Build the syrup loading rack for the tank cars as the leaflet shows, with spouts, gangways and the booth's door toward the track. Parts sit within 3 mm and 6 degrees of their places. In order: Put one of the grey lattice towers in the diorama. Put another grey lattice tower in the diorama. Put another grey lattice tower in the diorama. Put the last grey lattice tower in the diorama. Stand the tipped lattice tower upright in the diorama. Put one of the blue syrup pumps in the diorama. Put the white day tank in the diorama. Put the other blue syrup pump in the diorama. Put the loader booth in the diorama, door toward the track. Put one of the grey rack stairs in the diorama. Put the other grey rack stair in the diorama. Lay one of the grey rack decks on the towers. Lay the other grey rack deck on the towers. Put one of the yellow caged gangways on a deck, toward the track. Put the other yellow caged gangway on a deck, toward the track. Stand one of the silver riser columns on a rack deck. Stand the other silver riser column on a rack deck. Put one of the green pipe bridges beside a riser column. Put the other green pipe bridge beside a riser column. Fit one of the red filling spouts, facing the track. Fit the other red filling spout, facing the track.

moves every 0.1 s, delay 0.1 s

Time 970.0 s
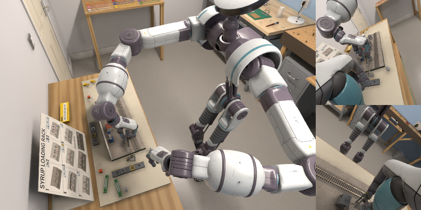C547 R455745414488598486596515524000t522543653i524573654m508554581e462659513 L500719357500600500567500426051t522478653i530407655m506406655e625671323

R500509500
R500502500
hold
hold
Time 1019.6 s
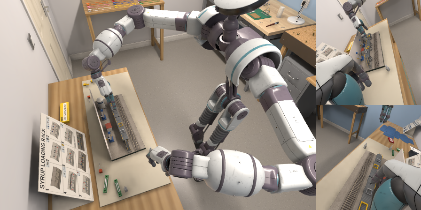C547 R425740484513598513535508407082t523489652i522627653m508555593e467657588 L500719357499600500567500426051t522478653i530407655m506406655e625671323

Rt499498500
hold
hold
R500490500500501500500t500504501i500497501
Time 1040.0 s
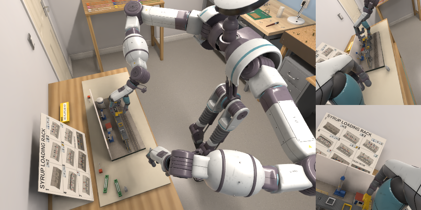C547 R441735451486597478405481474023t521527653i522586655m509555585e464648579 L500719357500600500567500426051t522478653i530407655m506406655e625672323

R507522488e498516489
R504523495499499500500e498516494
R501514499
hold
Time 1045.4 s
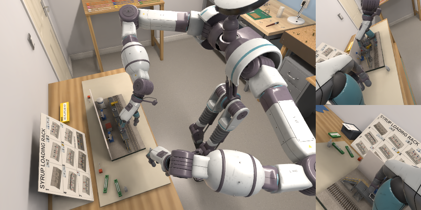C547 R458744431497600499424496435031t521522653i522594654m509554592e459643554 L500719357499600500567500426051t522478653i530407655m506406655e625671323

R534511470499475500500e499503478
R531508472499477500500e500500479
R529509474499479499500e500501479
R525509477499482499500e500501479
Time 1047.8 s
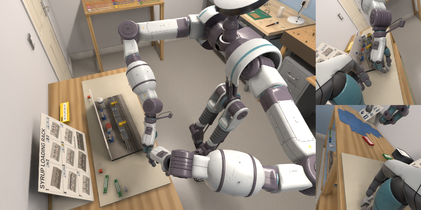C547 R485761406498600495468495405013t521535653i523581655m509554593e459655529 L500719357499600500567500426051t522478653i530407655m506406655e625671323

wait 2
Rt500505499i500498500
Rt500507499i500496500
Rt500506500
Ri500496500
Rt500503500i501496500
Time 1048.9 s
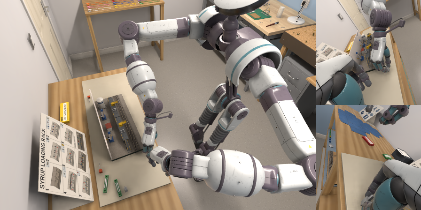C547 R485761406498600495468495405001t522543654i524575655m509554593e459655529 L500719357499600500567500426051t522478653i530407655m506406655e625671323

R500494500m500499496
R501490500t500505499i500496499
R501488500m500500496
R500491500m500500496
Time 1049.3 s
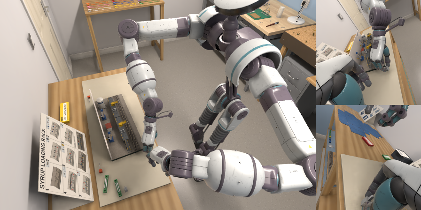C547 R485759406498600495468495405000t521543653i524574655m509554590e459652529 L500719357499600500567500426051t522478653i530407655m506406655e625671323

Ri501496499
Rm500500497
R500500500
hold
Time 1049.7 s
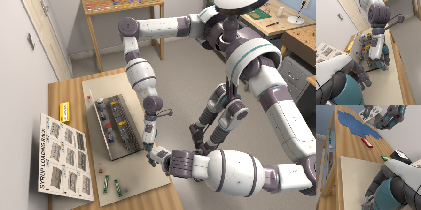C547 R485757406498600495468495405000t521543653i524574655m509554586e459651530 L500719357499600500567500426051t522478653i530407655m506406655e625671323

R496496503499503500500
R487491509498508499500
R478486515496514497500e498506529
R472484520494519497500e498510536
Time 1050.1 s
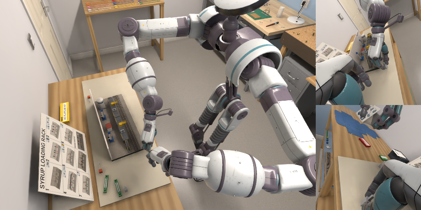C547 R483755407498600494464494407000t521543653i524574655m509554585e458651533 L500719357499600500567500426051t522478653i530407655m506406655e625671323

R467484524493524497500e499516541
R463484527492527498500e501519543
R461482527491528499500e503518541
R463483526491527500500e504516535
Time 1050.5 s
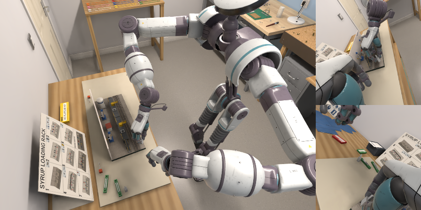C547 R471749416499599485437488423000t521543653i524574655m509554585e458656549 L499719357499600500567500426051t522478653i530407655m506406655e625671323

R466486525492525500500e503515528
R469487522493523501500e503512521
R472489519494521502500e503511515
R475491517495519502500e503509510
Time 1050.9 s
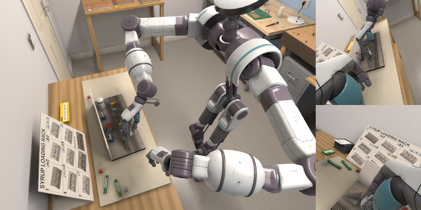C547 R457742426493597475414481452000t521543653i524574655m509554585e460662561 L500719357499600500567500426051t522478653i530407655m506406655e625671323

R480497514496515502500e502510506
R485505511497512502500e502511503
R490508506498508502500
R495504502
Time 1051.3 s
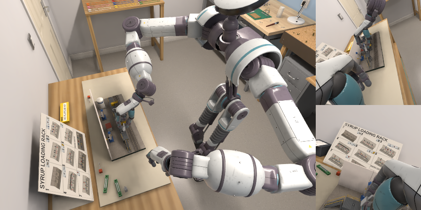C547 R448741432485595472407477473000t521543653i524574655m509554585e461666565 L500719357499600500567500426051t522478653i530407655m506406655e625672323

hold
R500500500
hold
hold
R500501500
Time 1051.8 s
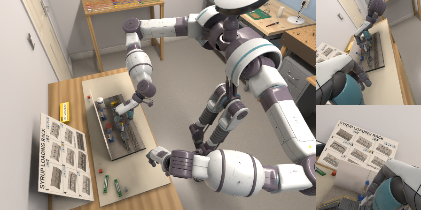C547 R447742433483594471406475476000t521543653i524574655m509554585e462667565 L500719357499600500567500426051t522478653i530407655m506406655e625671323

R499503500501499501500
R500505500t501504499i500496499m500501499
R500506500
R500505500
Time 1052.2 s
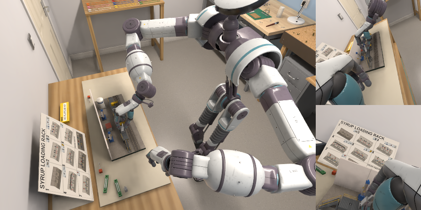C547 R447743433482594472406475475001t521543653i524574655m509555584e462668565 L500719357499600500567500426051t522478653i530407655m506406655e625671323

R500503501
R500501501
R500501502
R500501502
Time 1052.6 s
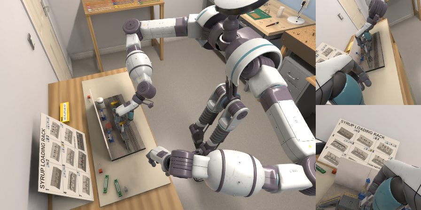C547 R447744433482594472407475475001t522543653i524574655m509555584e462669565 L500719357499600500567500426051t522478653i530407655m506406655e625671323

R501500502501500499500
R500500498508500496500
R498499494515500494500e492476472
R496499490520500493500e492471461
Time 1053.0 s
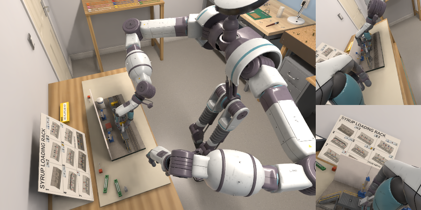C547 R447745434485596478406480474001t522543653i524574655m509555584e462668564 L500719358500600500567500426051t522478653i530407655m506406655e625671323

R497500490520500492500e494475460
R498499492513500495500
hold
R500499501501500500500
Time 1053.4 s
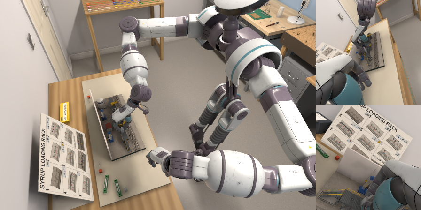C547 R446745431494600499405494471001t522543653i524574655m509555584e459659550 L500719357500600500567500426051t522478653i530407655m506406655e625672323

hold
hold
hold
hold
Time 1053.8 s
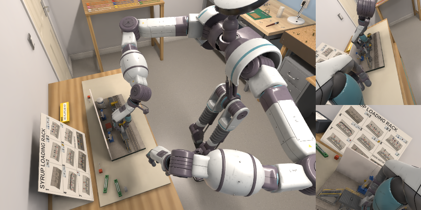C547 R446744432494600499405494471001t522543653i524574655m509555584e459658550 L500719357499600500567500426051t522478653i530407655m506406655e625671323

R500501500t500502499i500498499
R500502501t501500500i500499500
Rt500499500i500501500
Ri500501500
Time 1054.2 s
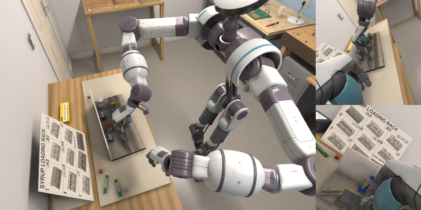C547 R446745432494600499405494471002t522543653i524575655m509555584e459659550 L500719357499600500567500426051t522478653i530407655m506406655e625671323

Rt500499500i500501500
R500499499t500498500i500502500
R500491497500498500500t500495500i499505500
R500484493500496500500t500493500i499506500m500500503
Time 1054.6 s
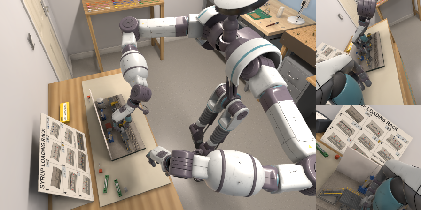C547 R446745431494600499405494471004t522541653i524576655m509555584e459659550 L500719357499600500567500426051t522478653i530407655m506406655e625671323

R500483483500490500500e499487495
R502491472500483499500e499490490
R501496462500477499500m500500503e500493485
R501500456500473500500t500499500e500496482
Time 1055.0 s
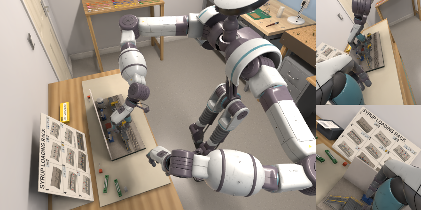C547 R446739423495600499411494455013t522535653i523582655m509555587e458655547 L500719357500600500567500426051t522478653i530407655m506406655e625672323

R502502451499470500500m500500503e500497477
R502506449499469499500m500500503e501498472
R502506448499468499500e502496467
R502505448499468499500m499500502e504494463
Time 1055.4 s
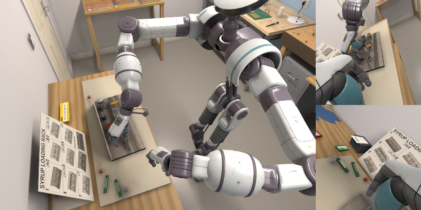C547 R446741404496600497436496423014t522534653i523582655m509555591e458653537 L500719357500600500567500426051t522478653i530407655m506406655e625672323

R502506452499470499500m499500502e505497462
R501505456498473499500e506500462
R500504459498476500500m500500501
R501506462498477500500
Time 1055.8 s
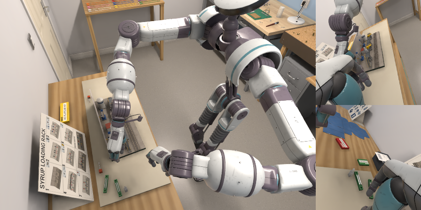C547 R446743385498600496471496404014t522534653i523582655m508555593e460651522 L500719357500600500567500426051t522478653i530407655m506406655e625672323

R501506463499478500500
R500506462499478500500e514551466
R501506460500476500500
R501509461500476500500
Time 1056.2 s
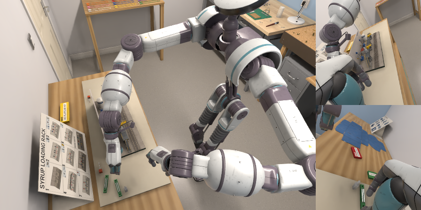C547 R446745370500600495502495400014t522534653i523582655m508555593e464663508 L500719357500600500567500426051t522478653i530407655m506406655e625671323

R502507462499477500500
R502510467500480500500
R502512473500484501500
R501511482500489501500
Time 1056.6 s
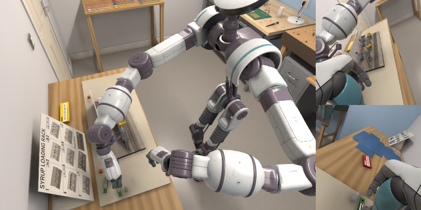C547 R447749355503600496532495405014t522534653i523582655m508555593e475677485 L500719357500600500567500426051t522478653i530407655m506406655e625672323

hold
hold
hold
hold
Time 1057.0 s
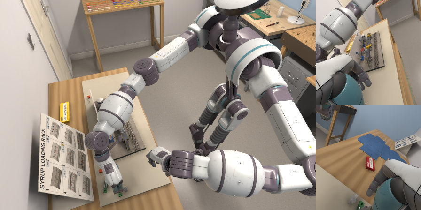C547 R447751352502600496539495408014t522534653i523582655m508555593e483679474 L500719357499600500567500426051t522478653i530407655m506406655e625671323

R509508499
R518515499
R520521499
R514518500e499508505
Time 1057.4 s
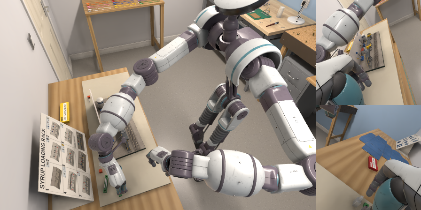C547 R451755352502600496538496408014t522534653i523582655m508555593e482681476 L500719357500600500567500426051t522478653i530407655m506406655e625671323

R508517500
R504515501
R502510500
hold
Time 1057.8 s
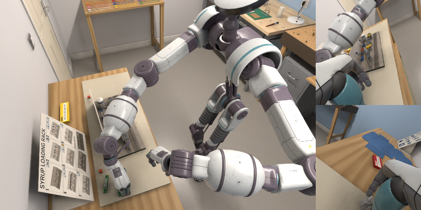C547 R454762352502600496538495408014t522534653i523582655m508555593e483684477 L500719357500600500567500426051t522478653i530407655m506406655e625671323

hold
hold
hold
R499500500500498500500t500504500i501496500
R499500500500497500500t500505500i501494500
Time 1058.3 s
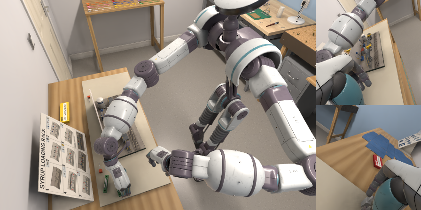C547 R454762352502600496538495408014t522534653i523582655m508555593e483685477 L500719357499600500567500426051t522478653i530407655m506406655e625671323

Rt500505500
Rt499505500i500494500
R500500500t499504500i500495500
Rt500504500i501494500
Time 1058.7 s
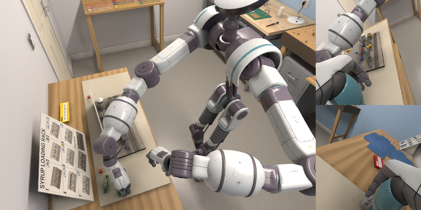C547 R454762352502600496541495409005t522540653i524576655m508555593e484685476 L500719357499600500567500426051t522478653i530407655m506406655e625671323

Rt501500500i500498500
Rt501504499i501496499m500500499
R500497500m500499496
R500494500t500506498i501495498
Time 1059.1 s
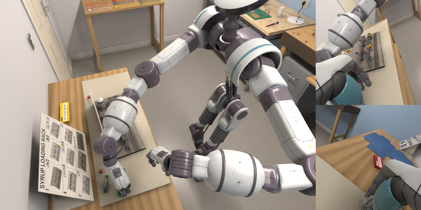C547 R454762352502600496541495409002t521541654i524573655m508555593e484685475 L500719357499600500567500426051t522478653i530407655m506406655e625671323

R499489500m500500496
R500488500t500505499m500500496
R500491500
Rm500500497
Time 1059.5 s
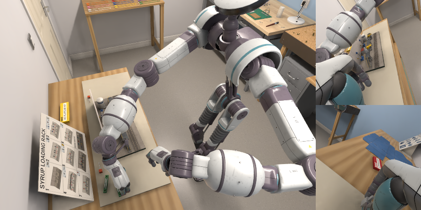C547 R454758352502600496541495409001t521542653i524572655m508554587e483683476 L500719357499600500567500426051t522478653i530407655m506406655e625671323

hold
hold
hold
R498493510
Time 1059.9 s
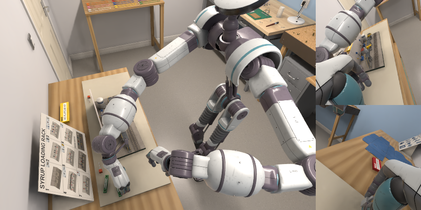C547 R454757352502600496541495409001t521542653i524572655m508554585e483683477 L500719357499600500567500426051t522478653i530407655m506406655e625671323

R496488520500500501500e478491529
R491485533500501503500
R491486541500501503500
R489486550501502503500
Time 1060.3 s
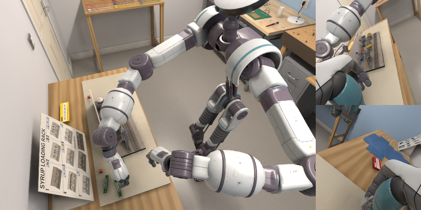C547 R452753361499600496540497408001t521542653i524572655m508554585e476680487 L500719357499600500567501426051t522478653i530407655m506406655e625671323

R488485554501502503500e472483560
R487484557501502503500e475480561
R487485559501501503500e479481560
R488486560502501503500e483483560
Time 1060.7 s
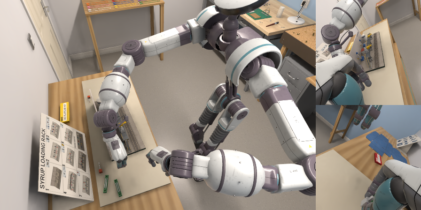C547 R448747382494600497538500407001t521542653i524572655m508554585e465673511 L499719357499600500567501426051t522478653i530407655m506406655e625671323

R487486560502502503500e486483559
R486484559502502503500e490482557
R486486559502502503500e494483556
R487486559502502504500e497483556
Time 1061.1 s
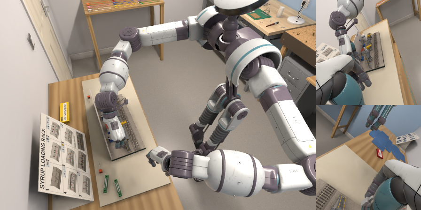C547 R443741406488599499535503407001t521542653i524572655m508554585e459666535 L499719357499600500567501426051t522478653i530407655m506406655e625671323

R487487560502502504500e500484556
R487488560502502503500e503486555
R486488560502502503500e506486554
R486488559502501504500e508487552
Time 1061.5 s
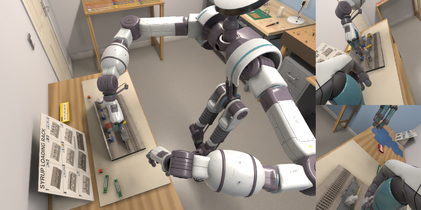C547 R439736430483598501532507406001t521542653i524572655m508554585e460660558 L500719357499600500567501426051t522478653i530407655m506406655e625671323

R487491558502501504500t501505499e510489550
R487493555502502503500e512492547
R488494551502502503500e513493543
R489498546502502503500e513495538
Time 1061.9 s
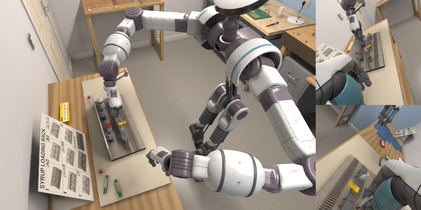C547 R434733453477597503530510405001t521542653i524572655m508554585e464656579 L500719357499600500567501426051t522478653i530407655m506406655e625671323

R491503541502501502500e512498533
R492510533502501502500
R494517525
R496523514
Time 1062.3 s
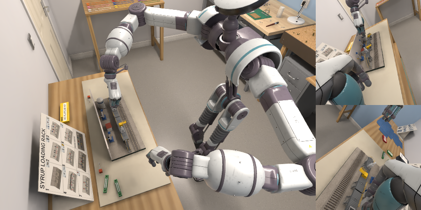C547 R431735469474596506528513405001t521542654i524572655m508554585e469655592 L500719357499600500567500426051t522478653i530407655m506406655e625671323

R498522506
R500515501
hold
hold
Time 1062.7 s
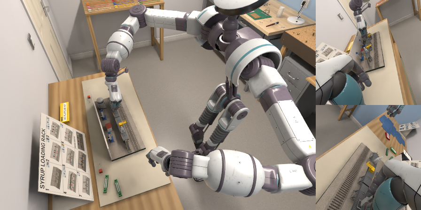C547 R431742471474596506528514405001t521542654i524572655m508554585e471659594 L499719357499600500567500426051t522478653i530407655m506406655e625671323

R500499500
hold
R499501500500501501500
R500502500501501501500
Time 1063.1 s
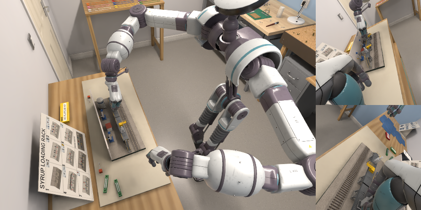C547 R431742471474596506528514405001t521542654i524572655m508554585e471659594 L500719357499600500567500426051t522478653i530407655m506406655e625671323

R500503500501501501500
R500504500
R500505500t502506498i500496499
R500504500
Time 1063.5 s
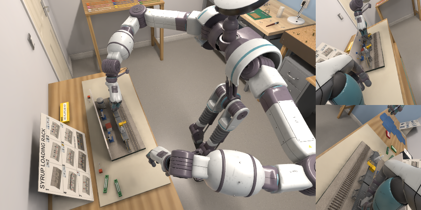C547 R431743472473596508526515405001t521542653i524572655m508554585e470659594 L500719357499600500567500426051t522478653i530407655m506406655e625671323

R500502500
R501500500
R503500500
R503500499
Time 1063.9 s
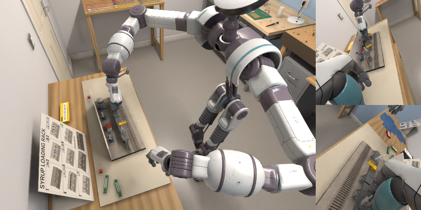C547 R431744472473596508526515405000t522543653i524573655m508554585e470660594 L499719357499600500567500426051t522478653i530407655m506406655e625671323

R500500500499500496500e500499500
R496500501496500489500
R492500503493500482500
R490502503491500480500t500504499i501494499
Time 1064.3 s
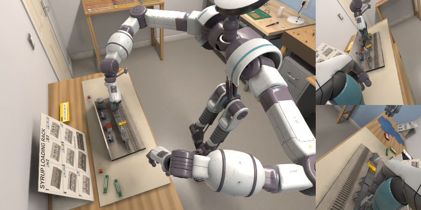C547 R431744472482598504527509404000t522543653i524573655m508554585e471660594 L500719357499600500567500426051t522478653i530407655m506406655e625671323

R491502503493500484500
R495501501496500491500
R500500500
hold
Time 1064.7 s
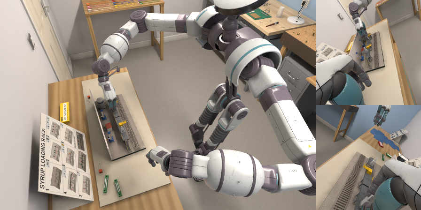C547 R429744472500600495528496404001t522542653i524572656m508554585e471667594 L499719357500600500567500426051t522478653i530407655m506406655e625671323

hold
hold
hold
R499501500
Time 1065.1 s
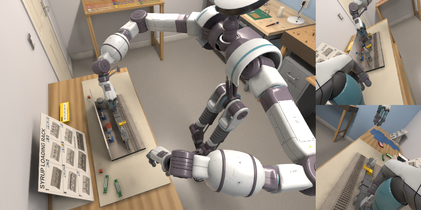C547 R429744472500600496528496404001t522542653i524572656m508554585e471668594 L500719357499600500567500426051t522478653i530407655m506406655e625671323

R499501501
hold
hold
hold
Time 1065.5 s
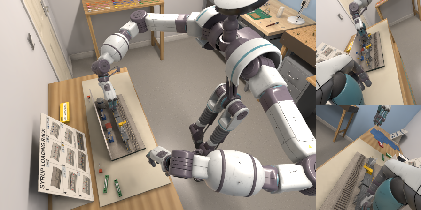C547 R429745472500600496528496404001t522542653i524572656m508554585e471668594 L500719357499600500567500426051t522478653i530407655m506406655e625671323

Lt499501500i499498500m500501499
Lt499508502i498489502m500512494
Lt499521501i495476501m501527476
Lt500530499i493474499m502535454
Lt501524498i494477497m502524449
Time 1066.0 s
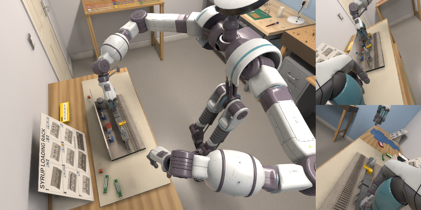C547 R429745473500600496528496404001t522542653i524572656m508554585e471668594 L500719357499600500567500426063t521492655i526388657m507429638e625671323

Lt501516497i497487497m501511470
Li499494498m501503489
Lm500500495
hold
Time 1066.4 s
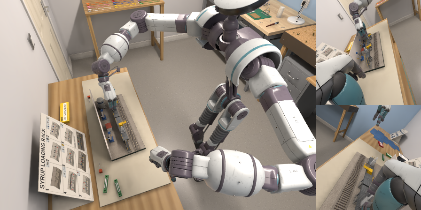C547 R429745473500600496528496404001t522542653i524572656m508554585e471668594 L500719357499600500567500426083t522513652i522372653m508447597e625671323

hold
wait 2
R500501500t500504500i501496499 L497502500500498500500t500493502i500502501
Rt500501500i500499500 L495505499500496500500t500490502i500505501
Rt500500499i500501500 L492508499500494500500t500487501i500508500
